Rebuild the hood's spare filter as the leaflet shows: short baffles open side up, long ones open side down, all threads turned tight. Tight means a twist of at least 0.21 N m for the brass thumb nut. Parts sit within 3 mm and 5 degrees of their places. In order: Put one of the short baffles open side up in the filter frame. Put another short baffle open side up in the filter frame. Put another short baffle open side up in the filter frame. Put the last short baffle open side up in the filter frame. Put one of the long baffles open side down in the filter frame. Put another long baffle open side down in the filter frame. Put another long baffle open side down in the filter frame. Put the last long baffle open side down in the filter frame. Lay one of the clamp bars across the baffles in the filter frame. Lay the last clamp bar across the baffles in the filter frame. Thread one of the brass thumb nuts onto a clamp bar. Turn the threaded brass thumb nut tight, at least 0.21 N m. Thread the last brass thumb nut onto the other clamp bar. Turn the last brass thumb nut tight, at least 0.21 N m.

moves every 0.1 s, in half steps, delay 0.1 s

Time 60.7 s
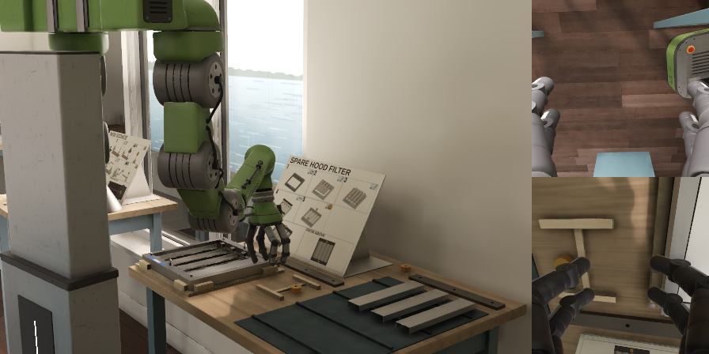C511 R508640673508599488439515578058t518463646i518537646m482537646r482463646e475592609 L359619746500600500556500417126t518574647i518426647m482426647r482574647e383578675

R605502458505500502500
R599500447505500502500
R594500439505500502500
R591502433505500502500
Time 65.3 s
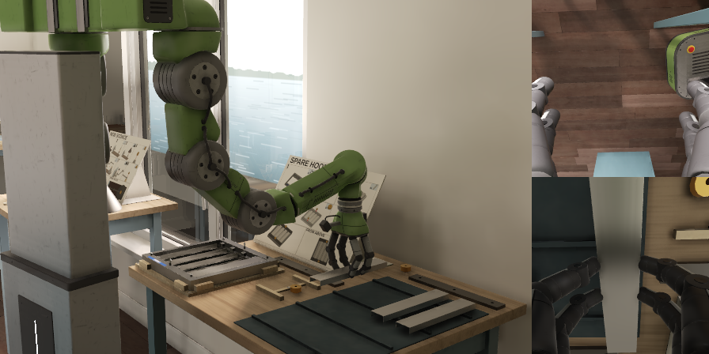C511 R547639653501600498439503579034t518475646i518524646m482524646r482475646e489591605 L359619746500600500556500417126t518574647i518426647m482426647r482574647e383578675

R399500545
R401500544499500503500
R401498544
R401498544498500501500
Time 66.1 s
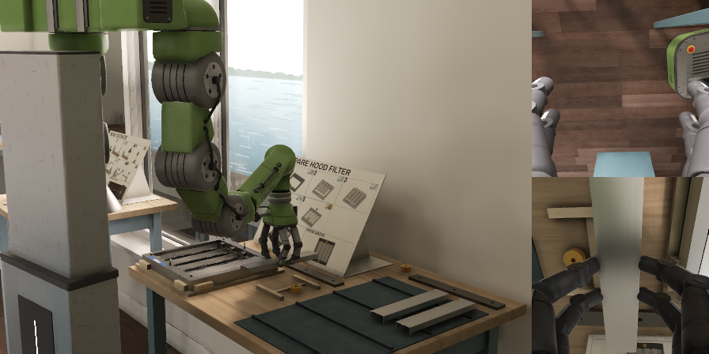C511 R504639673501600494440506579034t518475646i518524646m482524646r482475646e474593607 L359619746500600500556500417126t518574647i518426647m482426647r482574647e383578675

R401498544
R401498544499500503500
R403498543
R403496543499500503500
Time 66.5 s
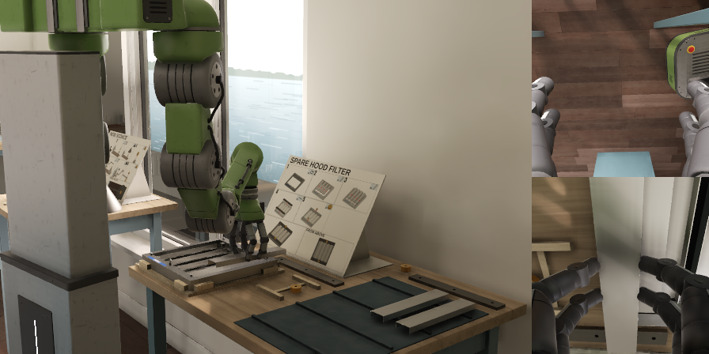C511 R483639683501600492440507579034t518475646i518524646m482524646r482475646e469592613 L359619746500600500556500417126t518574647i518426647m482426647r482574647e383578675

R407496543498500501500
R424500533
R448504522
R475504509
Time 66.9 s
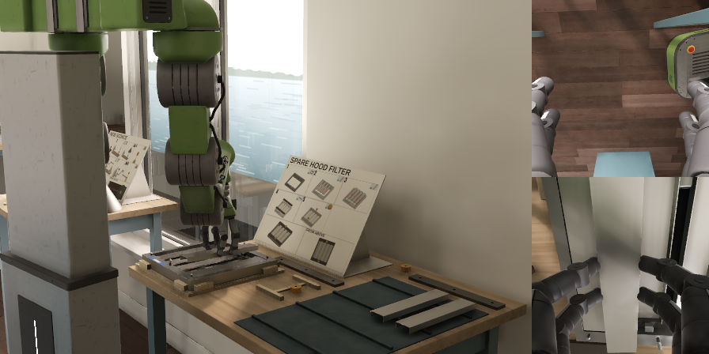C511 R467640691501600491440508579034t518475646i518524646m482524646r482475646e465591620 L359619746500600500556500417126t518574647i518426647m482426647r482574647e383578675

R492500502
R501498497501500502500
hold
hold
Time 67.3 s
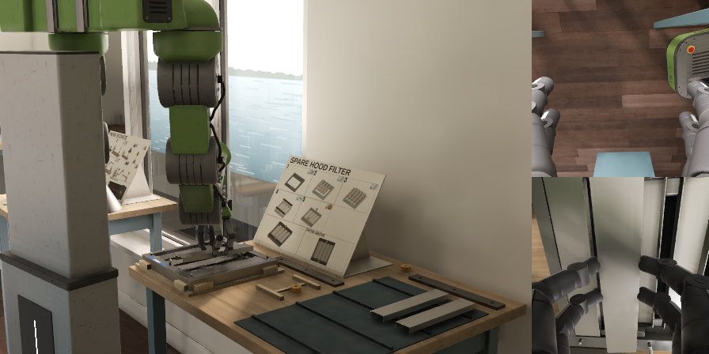C511 R466640691500600491439507579034t518475646i518524646m482524646r482475646e465591621 L359619746500600500556500417126t518574647i518426647m482426647r482574647e383578675

R501506497
R501514497501500502500
R503518496
R503514498
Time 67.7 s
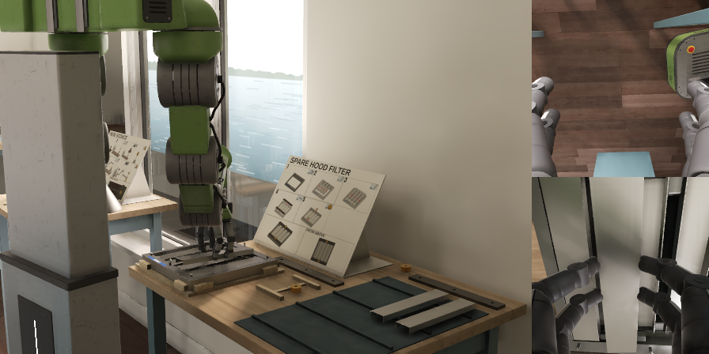C511 R466643691500600491439507579034t518475646i518524646m482524646r482475646e465592620 L359619746500600500556500417126t518574647i518426647m482426647r482574647e383578675

R504508500
R505502502
R502506499501500497500
R498510497504500495500
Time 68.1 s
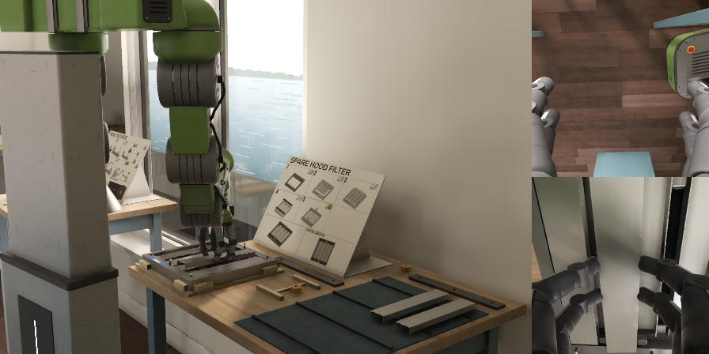C511 R467645692500600491439507579034t518475646i518524646m482524646r482475646e465592620 L359619746500600500556500417126t518574647i518426647m482426647r482574647e383578675

R498512497506500494500
R497510495504500495500
R498504497
R501500497
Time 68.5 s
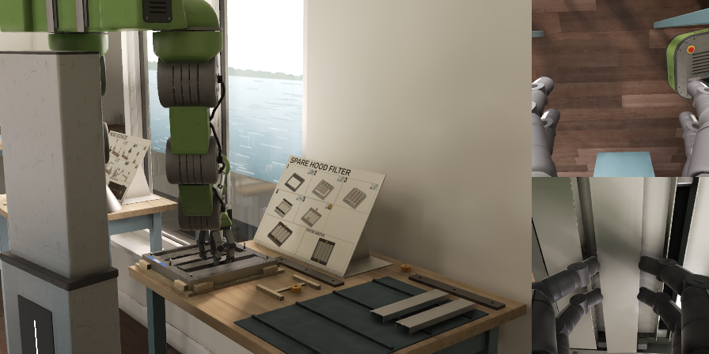C511 R466647692504600494440507579034t518475646i518524646m482524646r482475646e464593618 L359619746500600500556500417126t518574647i518426647m482426647r482574647e383578675

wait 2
R500500496t500518494i500473490m500474490r500526491
Rt500506499i500490498m500491498r500509498
R499500498t500499500i500501500m500501500r500499500
R499498498t500499500i500501500m500501500r500499500
R499498498t500499500i500502500m500502500r500499500
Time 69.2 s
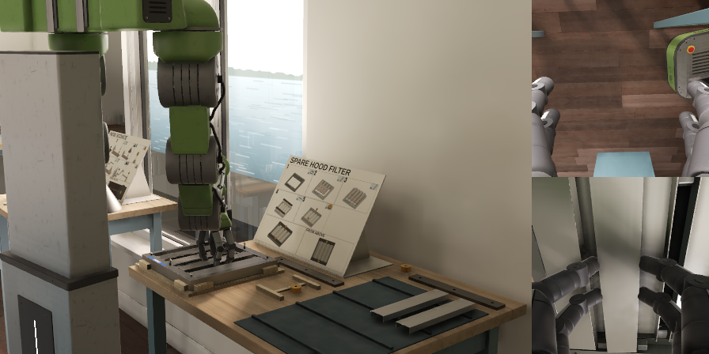C511 R466647692504600494440507579037t518473646i518526647m482526646r482473646e464593618 L359619746500600500556500417126t518574647i518426647m482426647r482574647e383578675

R497496499t500498500i500502500m500502500r500498500
R498492501t500494500i500507500m500506500r500494500
R498486501t500489500i500510500m500510500r500489500
R499480498t500491500i500509500
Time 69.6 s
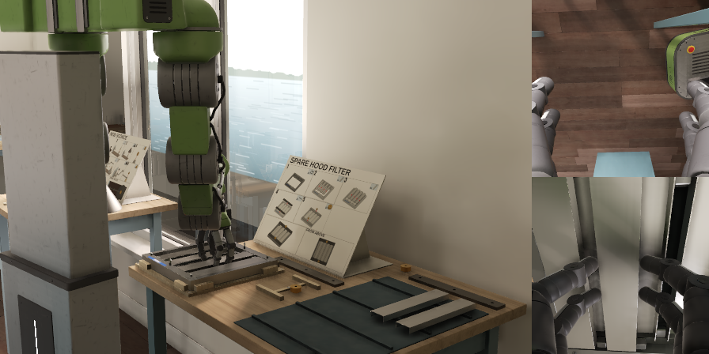C511 R466646692503600494440507579045t518469646i518530647m482530646r482469646e464593619 L359619746500600500556500417126t518574647i518426647m482426647r482574647e383578675

R504474495t500496500r500495500
R522474486
R543480474
R566492459
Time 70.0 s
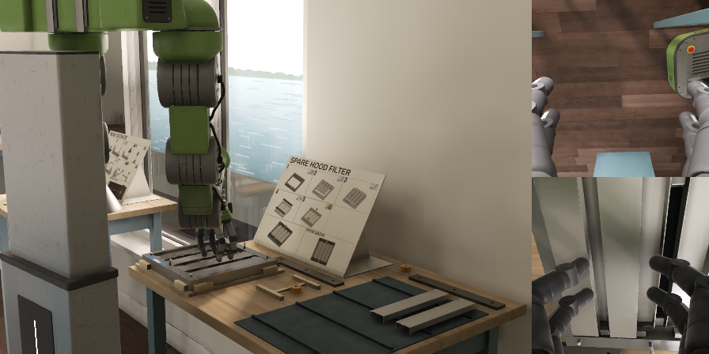C511 R469642690503600495439506579059t518462646i518537647m482537646r482462646e466593617 L359619746500600500556500417126t518574647i518426647m482426647r482574647e383578675

R585498451
R593500446502500499500
R593500446
R592500447500500500500
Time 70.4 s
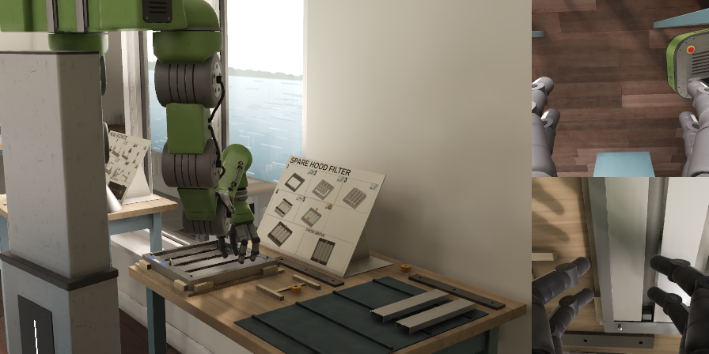C511 R487641680503600496440505579059t518463646i518537647m482537646r482462646e470595608 L359619746500600500556500417126t518574647i518426647m482426647r482574647e383578675

R592498447500500500500
R593500446500500500500
R595500445500500500500
R595498445
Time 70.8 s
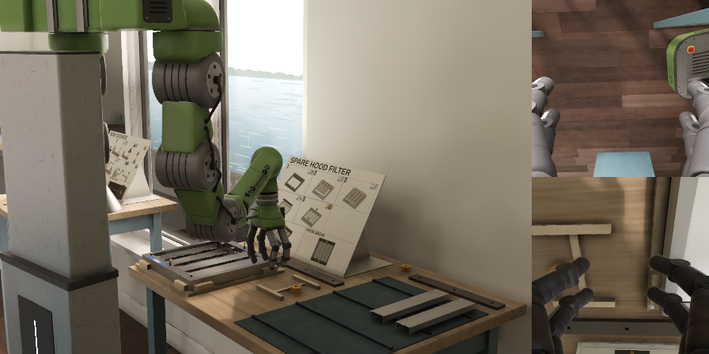C511 R507641669502600496439504579059t518463646i518537647m482537646r482462646e474595603 L359619746500600500556500417126t518574647i518426647m482426647r482574647e383578675

R593500446502500499500
R593500446
R593500446
R593500446500500500500
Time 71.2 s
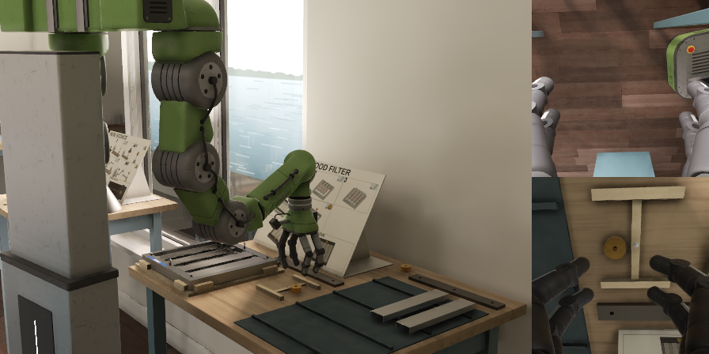C511 R527641658501600498439503579059t518463646i518537647m482537646r482462646e479594601 L359619746500600500556500417126t518574647i518426647m482426647r482574647e383578675

R593500446
R593500446
R593498446
R593498446502500499500
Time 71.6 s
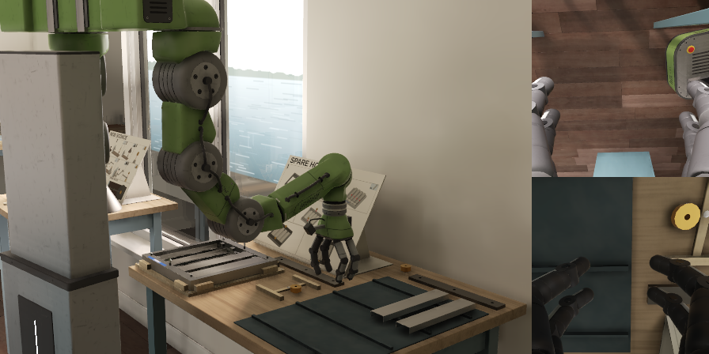C511 R548641647500600498439502579059t518463646i518537647m482537646r482462646e489592601 L359619746500600500556500417126t518574647i518426647m482426647r482574647e383578675

R593498446
R592498447
R592498447502500499500
R593498448
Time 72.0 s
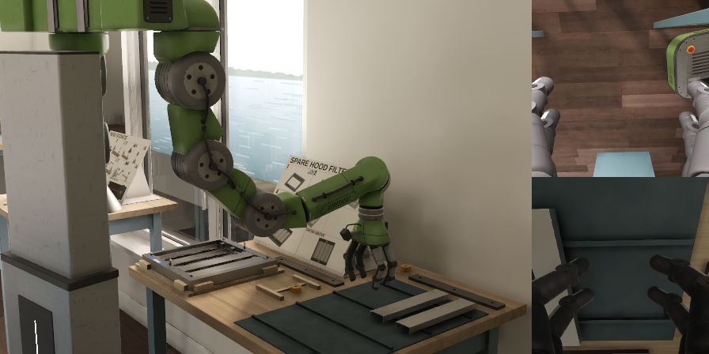C511 R568641635500600499439501579059t518463646i518537647m482537646r482462646e501588601 L359619746500600500556500417126t518574647i518426647m482426647r482574647e383578675

R587500451
R567506460
R543512474
R520508487
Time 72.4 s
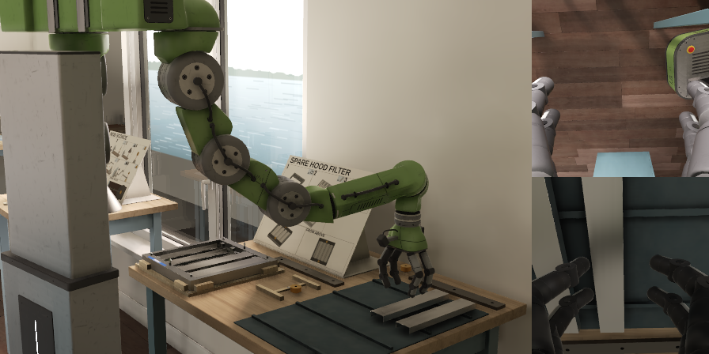C511 R585642626499600500439500579059t518463646i518537647m482537646r482462646e513583600 L359619745500600500556500417126t518574647i518426647m482426647r482574647e383578675

hold
hold
R498498501500500500500
hold
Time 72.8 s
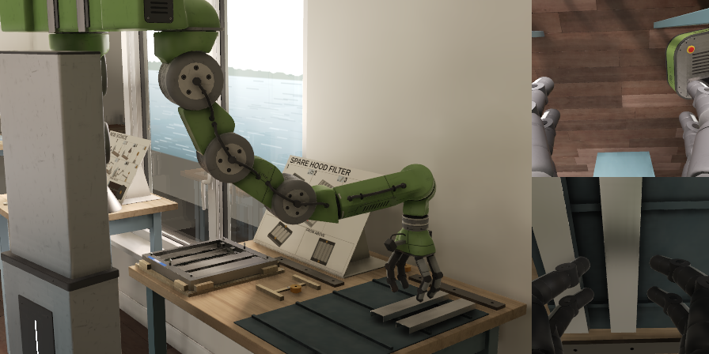C511 R586643625500600500439500579059t518463646i518537647m482537646r482462646e513582600 L359619745500600500556500417126t518574647i518426647m482426647r482574647e383578675

hold
R497514499t500503500i500497500m500497500r500503500
R497528502t500505500i500495500m500495500r500505500
R497530502
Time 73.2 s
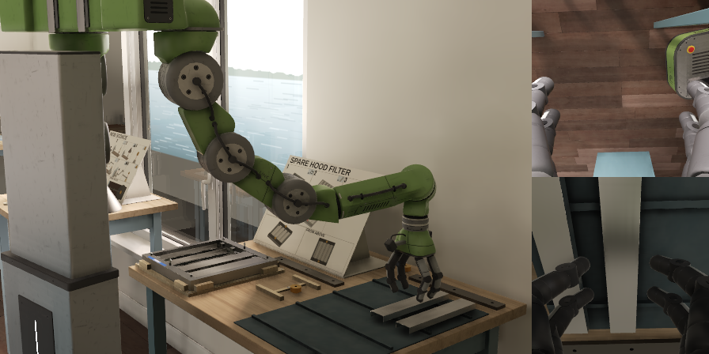C511 R586646625499600500439500579056t518464646i518536647m482536646r482463646e513583600 L359619745500600500556500417126t518574647i518426647m482426647r482574647e383578675

R499524498t500505500i500495500m500495500r500505500
R498518497502502499500t500505500i500495500m500495500r500505500
R499508498t500505500i500495500m500495500r500505500
Rt500505500i500495500m500495500r500505500
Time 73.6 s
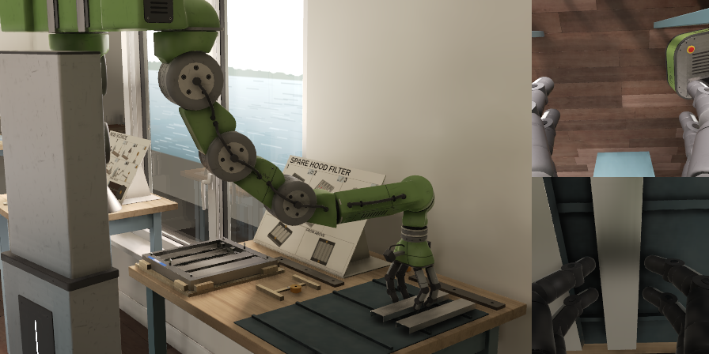C511 R586650625500600500440500580044t518470647i518530647m482530646r482469646e513583600 L359619745500600500556500417126t518574647i518426647m482426647r482574647e383578675

R497500499t500505500i500495500m500495500r500505500
Rt500505500i500495500m500496500r500505500
Rt500499500i500495500m500501500r500505500
Rt500506498i500492498m500492498r500507498
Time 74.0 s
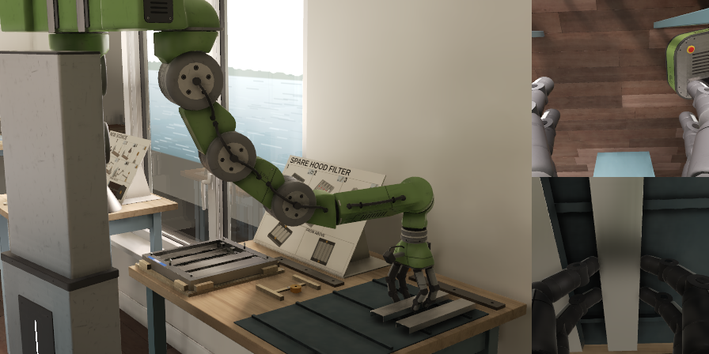C511 R586651625500600500440500580036t518473646i518526647m482526646r482474647e513584600 L359619745500600500556500417126t518574647i518426647m482426647r482574647e383578675

Rt500516495i500479492m500478493r500521493
R499500498t500525490i500467485m500466486r500533486
Rt500526489i500465483m500465484r500535484
R499498498i500466484
R499496498t500525490
R499478498i500465484
R497450499
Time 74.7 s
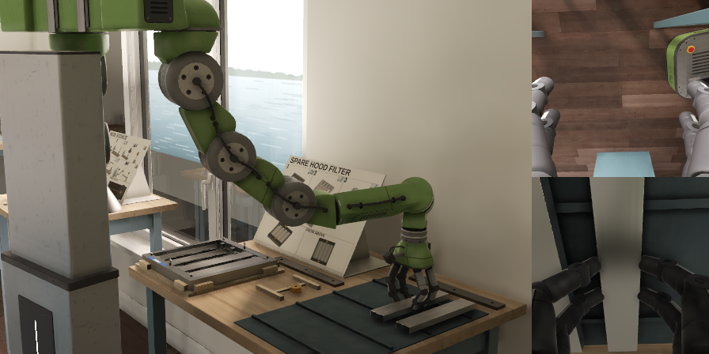C511 R586649625500600500440500580034t518475646i518525646m482525646r482475646e513584600 L359619745500600500556500417126t518574647i518426647m482426647r482574647e383578675

R483434507
R459434521
R435452532498498501500
R416476542497498502500
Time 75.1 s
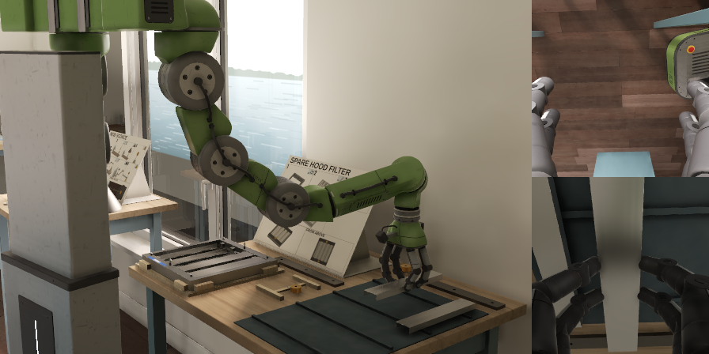C511 R578637629501600500439500580034t518475646i518525646m482525646r482475646e507585601 L359619745500600500556500417126t518574647i518426647m482426647r482574647e383578675

R405494548497500502500e438516507 Le501502502
R402500550
R402500550498500501500
R401500548
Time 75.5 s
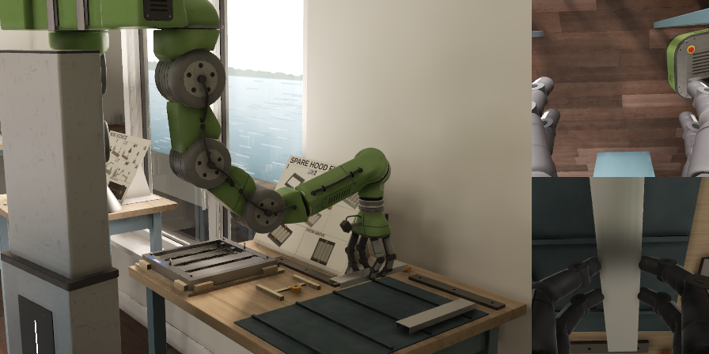C511 R558636640501600498440502580034t518475646i518525646m482525646r482475646e493589601 L359619746500600500556500417126t518574647i518426647m482426647r482574647e383578675

R403498547
R403498547499500503500
R401500548497500504500
R402500550
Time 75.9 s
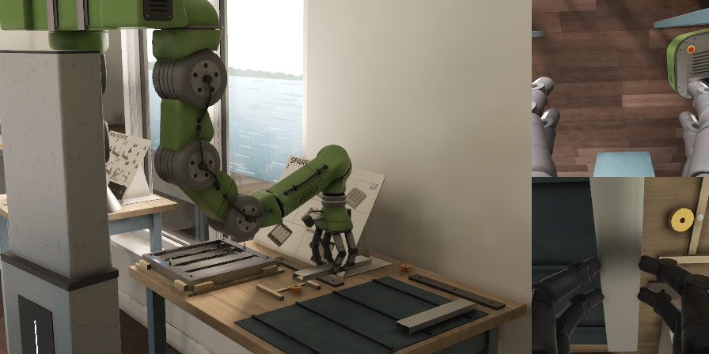C511 R537636650500600497440503580034t518475646i518525646m482525646r482475646e482592601 L359619745500600500556500417126t518574647i518426647m482426647r482574647e383578675

R402500550498500501500
R404498549
R403498547
R403500547499500503500
